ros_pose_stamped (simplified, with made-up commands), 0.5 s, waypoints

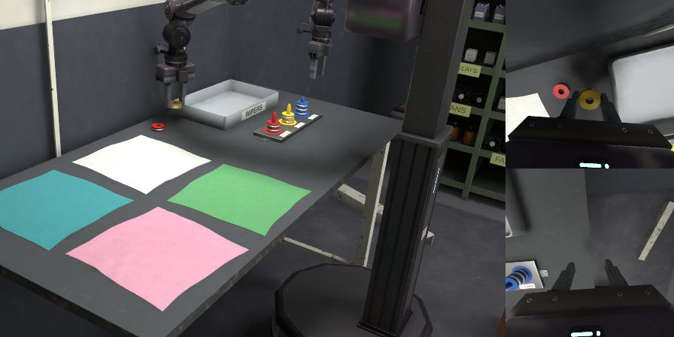R 388 -363 97, 0 0 -100, 0 -100 0, 56. L 613 182 71, 0 0 -100, -34 -94 0, 39. Base. Camera -427 1556 671, 43 -79 -43, -86 -51 8
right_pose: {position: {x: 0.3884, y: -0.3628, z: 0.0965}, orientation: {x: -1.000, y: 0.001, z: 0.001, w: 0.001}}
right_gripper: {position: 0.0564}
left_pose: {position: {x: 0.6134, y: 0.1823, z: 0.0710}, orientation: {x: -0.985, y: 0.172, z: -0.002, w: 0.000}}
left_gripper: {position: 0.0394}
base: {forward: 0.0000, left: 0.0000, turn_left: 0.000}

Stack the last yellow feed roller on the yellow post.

right_pose: {position: {x: 0.3880, y: -0.3632, z: 0.0964}, orientation: {x: -1.000, y: 0.001, z: 0.001, w: 0.001}}
left_pose: {position: {x: 0.5496, y: 0.1286, z: 0.1158}, orientation: {x: -0.975, y: 0.220, z: -0.001, w: -0.001}}
left_gripper: {position: 0.0304}
base: {forward: -0.0002, left: 0.0000, turn_left: 0.000}
